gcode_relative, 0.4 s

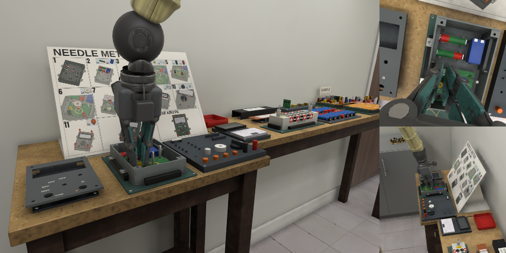R 656 -82 30, 17 -7 -98, -39 -92 0, 11. Camera 268 216 219, 61 -75 -26, -77 -64 2

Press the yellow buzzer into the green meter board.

G91 G1 X-0.6 Y0.7 Z-6.3 A-0.2 B-0.3 C0.0 S0.3
